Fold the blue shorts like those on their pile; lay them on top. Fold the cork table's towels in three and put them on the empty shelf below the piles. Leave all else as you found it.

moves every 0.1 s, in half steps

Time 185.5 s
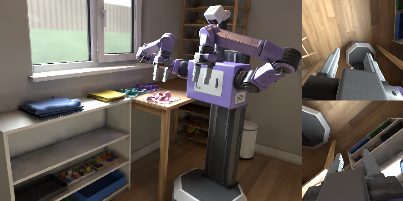C515 R519564592484598493410483461050e496535670 L561554530487599493450500586060e643524505

R499500502 L497500501 B500500431
B500500427
B500500423
B500500420
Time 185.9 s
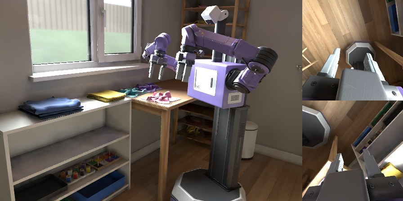C515 R513564614483599497403483481050e508535695 L541554544486599496469500595060e616524502

B500500418
B499500416
B499500414
B500500413
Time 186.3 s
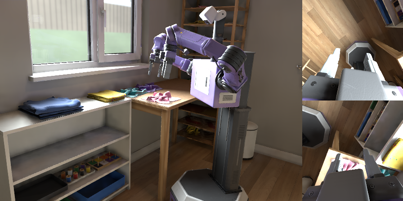C515 R513564640483599501402483505050e528535720 L523554565486599499493500600060e585524506

B500500413
B500500413
B499500413
L502498501 B499500415
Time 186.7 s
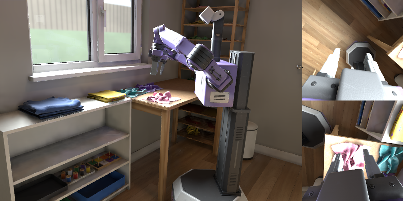C515 R519564666484599505406483530050e554535739 L510554591486599503519500598060e555524519

B500500417
B500500420
B500500424
B500500428
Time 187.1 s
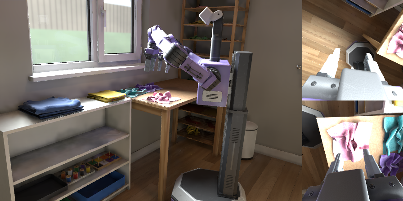C515 R531564688485599509416483551050e581535751 L504554618487599506541500591060e531524536

B500500431
L501500498 B499500436
B499500441
B500500447
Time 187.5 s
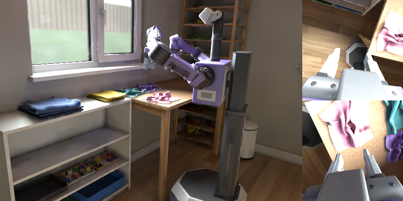C515 R544564703487599511427483566050e606535756 L505554639489599508558500581060e515524554

B500500453
B500500459
B500500465
L501500498 B500500472
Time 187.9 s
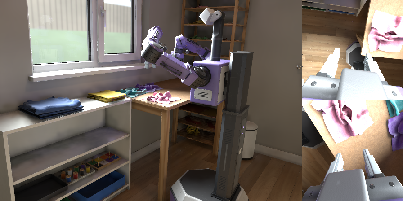C515 R554564712489598513436483575050e622535756 L507554653490599510568500573060e507524568

R499500497 B500500479
L499500497 B500500486
hold
R498498499 L499500497
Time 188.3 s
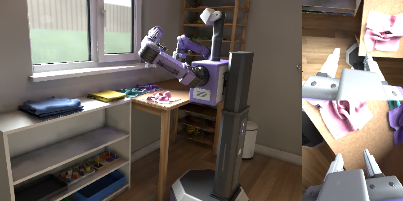C515 R557564715489598513439483578050e627535756 L508554658490599510571500570060e504524573

hold
hold
hold
hold
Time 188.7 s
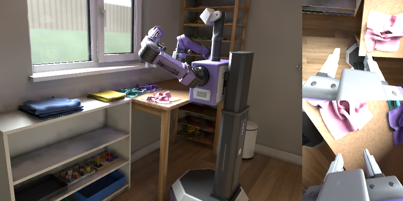C515 R557564714489598514439483578050e627534756 L508554658490599510571500570060e504524572

B494500500
B480500500
B464500500
B453500499
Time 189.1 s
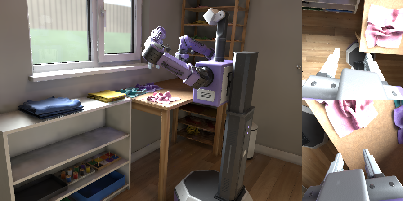C515 R564565709490599513439483577050e633534751 L515555652491599510571500571060e510524567

B450500499
B454500499
B466500499
B483500499
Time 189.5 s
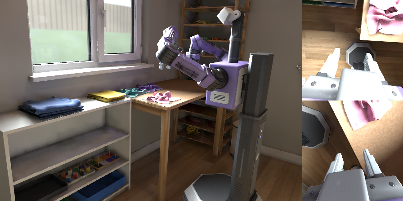C515 R580564697489598514439482577050e648534740 L530554641490599511571500571060e525524556

hold
hold
hold
hold
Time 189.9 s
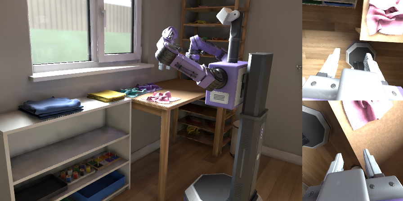C515 R579564698489599513439483578050e649534739 L529554642490599510571500570060e526524556

hold
hold
hold
hold
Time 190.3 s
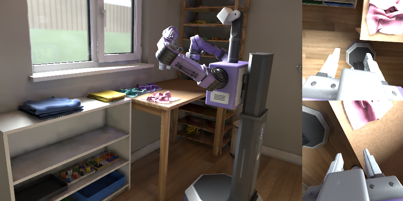C515 R579564698489599513439483578050e649534739 L530554641490599510571500570060e526524556

hold
hold
R500496500 L500496500
R500486500e500486500 L500486500e500486500
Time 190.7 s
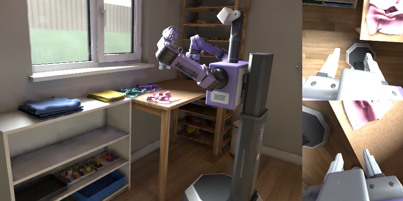C515 R579564698489598514439483578050e649534739 L530554641490599510571500571060e526524556

R500468500e500468500 L500468500e500468500
R500452500e500452500 L500452500e500452500
R501442498e501444498 L501442498e502444501
R500440500e501444498 L500440500e502444501
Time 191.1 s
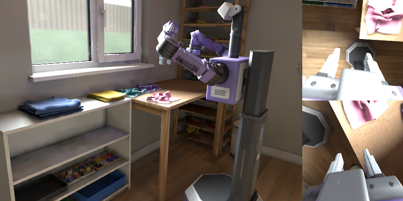C515 R579555698489598514439483577050e649527739 L530545641490599510571500570060e526516556

R500444500e501446498 L500444500e502448501
R500454500e500454500 L500454500e500454500
R500468500e498464504 L500468500e496462498
hold
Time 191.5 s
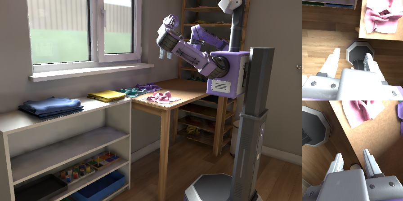C515 R579547698489598514439483578050e649518739 L530537641490599510571500571060e526507556

hold
hold
hold
hold
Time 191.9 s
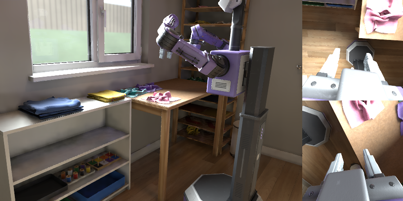C515 R579547698489599513439483578050e649517739 L529537641490599510571500571060e526506556

R495518502501498498500 L504522511499514502494
R489538504501496498500 L508544521499528502500
R485554509499494497500 L510562531497538501500
R483554508499494497500 L508564532497540501500
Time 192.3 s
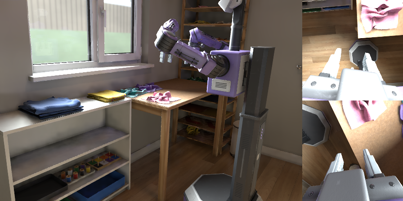C515 R577554699490599513437484576050e647520740 L531545645491599511582501557054e524509558

R485554509500494496500e486540507 L510564531497540501500e480538526
R486552507500494496500 L511562529498538504500e480540526
R484552506499494497500 L509562528498538504500e482538527
R483552508501494498500 L509562530499540502500e483538528
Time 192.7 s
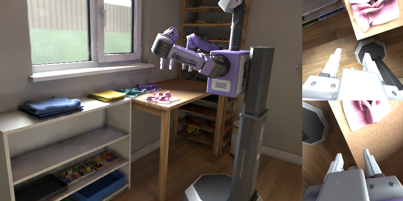C515 R574564700492599513434486573050e645527741 L533557651492599511594503535054e520516563

R483554508501494498500 L511562529499540502500e484540526
R484554506501494498500 L511562529499538502500e486540527
R484552506499494497500 L509562528498538504500e488540527
R484552506500494496500 L510562531499538502500
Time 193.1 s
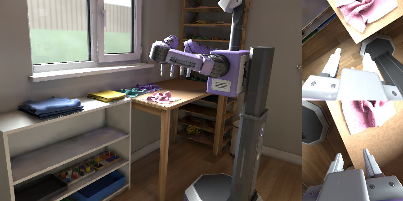C515 R571574702494599512431487571050e642534742 L534569656494599512599505510054e517523568

R485552509500494496500 L510562531499538502500
R483552508501494498500 L510562531499538502500
R486554507501494498500 L509562528497540503500e493544530
R485552504499494497500 L509562528497540503496
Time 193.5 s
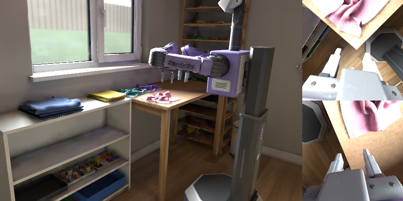C515 R568584703496599512428488568050e641540741 L536580662496599512599506484054e516531574

R484552506498494499500e492544494 L507562523497536503500
R484552506497494501500 L504560519496534505500
R487554505497494503500 L504560515495534507500e499538522
R488554503497494503500e503530497 L502560514495534507500e501540522
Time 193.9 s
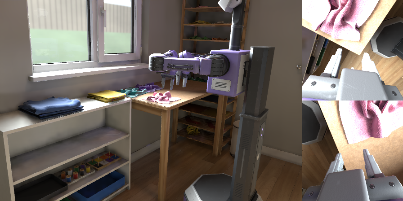C515 R565594704495599510425489565050e640548740 L537592666495599509592508462050e516538580

R486552502496494505500e504540495 L502560514495532507500e504540521
R485550504496494505500e505540493 L501558513495532507500e504536521
R485554504496494505500e505544493 L502560514495532507500e507536523
R487550505e503534493 L502554514495530507500e505532522
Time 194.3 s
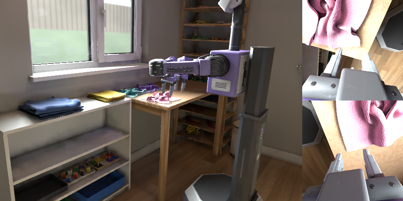C515 R562604705492599507423490563050e641556739 L537603668493600507582509443050e516545584

R490534502499496502500 L502536510498520505500
R496514500499498502500 L500516504498510504500
hold
hold
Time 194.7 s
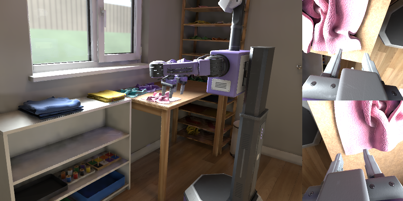C515 R561607705491599507422489562050e641558739 L537607669492599506578510438050e517548586

hold
R500510500 L501510503501488498500
R500518500 L502518505501476498500
R501526498499500497500 L504526506501468498500
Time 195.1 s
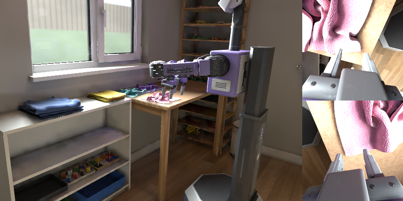C515 R561609705492599507422489562050e641559739 L538609670492600506583510445050e517548587

R500526500 L501526507500468500500e504508515
R503526499 L502526505498468499500e504510515
R503526499 L502526505499468497500e504508515
R503526499498500499500 L503524508501468498500e504506515
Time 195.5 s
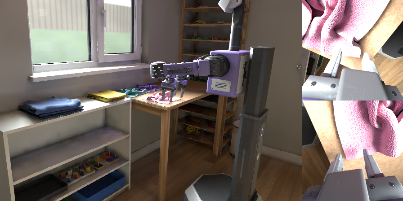C515 R562614705493600506422490562050e641561738 L538614671492600503593509464050e518549589

R500526500 L503524508500470500500e505510513
R500522500 L503522503500480500500e504510511
R500516500 L502516501500490500500
R500512500 L500514500
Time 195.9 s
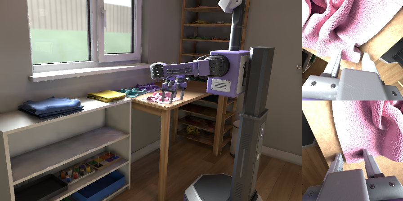C515 R562618705493600505422491562050e641564737 L538617672491600502596509475050e518551591

R500510500 L500512500
R500512500 L500512500
R500512500 L500512500
hold
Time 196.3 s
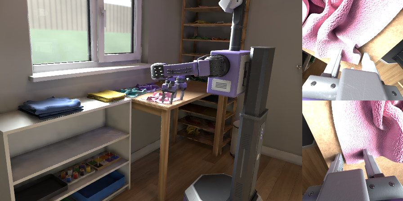C515 R562619705493600506422491562050e641564737 L539619672491600502596509475050e519551591

hold
R500508500 L498506499
R500504500500500500494 L498502499500500500494
R497504501 L496502500
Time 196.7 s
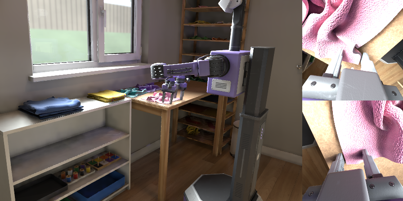C515 R562619704494600505422492562044e641564737 L539619672492600502596508475044e519551591

R494504504502500501491 L493502501500500500491
R490504507 L490502502
R490502509502500501492e500508496 L490502502500500500493
R490504509 L489502504
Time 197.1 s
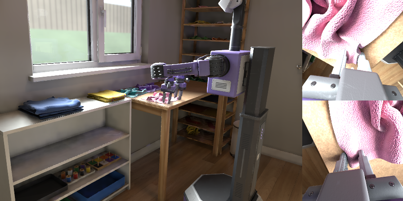C515 R561619706493600506422491562029e641564737 L537619672492600502596508475029e519551591

R492502508499502502493 L490502502500500500493
R493502506 L490502502
R493502506500500500494 L490502502500500500494e501508498
R490504507 L489502504
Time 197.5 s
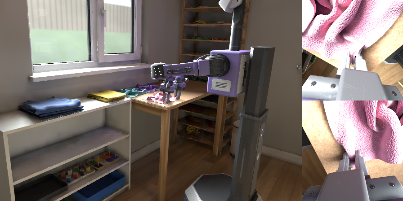C515 R559619706493600506422491562016e640565737 L536619672492600502596508475016e519551591

R493504506500500500494 L490502502500500500494
R492504508 L489502504
R493504506500500500494 L490502502500500500496
R490504507 L489504504
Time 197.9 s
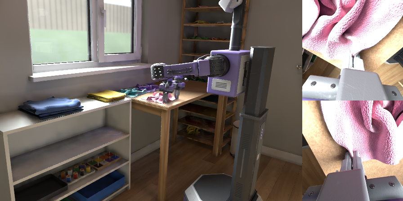C515 R558619707493600506422491562007e640564736 L534619673492600502596508475006e519552591

R493504506 L490504502
L492504503
hold
hold
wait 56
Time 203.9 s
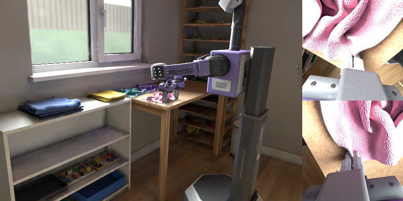C515 R558619708493600506422491562007e639564736 L534619673492600502596508475006e519552591

R498488504 L492486503501512503500
R498472505501500503500 L489470504501524503500
R498458505503500503500 L489456504503532503500e495486491
R499452502503500503500 L492452503503532503500e496490489
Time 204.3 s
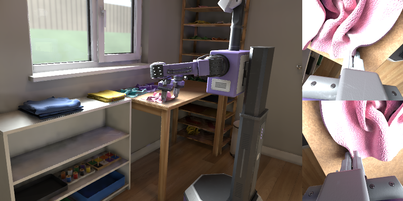C515 R557615709492599506422490562008e639562737 L532614674491600504593510464006e518550590

R500450500503500503500 L492450503502532505500
R499450502e499478506 L489450504500532504500
R500454504503500503500e500484504 L489454504500532504500
R500452504 L491452505501530503500
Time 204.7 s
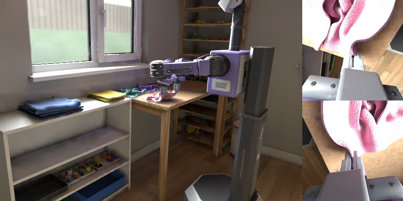C515 R557605709490599508422487562008e639558738 L530605674489599507583513446006e517547589

R494444508505500504500 L488444508503522503500
R487432514505500504500 L483432510504510506500e497472497
R483426519506500507500 L477426512506502507500e498468499
R480424520506500507500 L478424514506500507500e498468504
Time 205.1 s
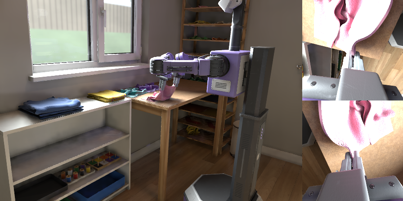C515 R555594711486598511423483561008e638552739 L527594676487599510577517439006e517542588

R480424520506500507500e488468501 L477424516506500507500e498462504
R481426518506500507500e489468500 L478426514505500509500e503466503
R483426519506500507500e489468500 L476424514505500509500e503464503
R480424520506500507500e489464500 L478422514506500507500e504466506
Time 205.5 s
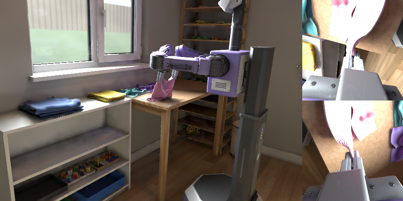C515 R552580715482597514424477561007e637546740 L523579679482597514576523439006e517535589

R482424521506500507500e488464497 L478424514506500507500e505464504
R481424518506500507500e488464497 L478424514508500508500e505468504
R483424519506500507500e489464495 L478424514508500508500e506468507
R481426518506500507500e487464494 L478426514506500507500e508468508
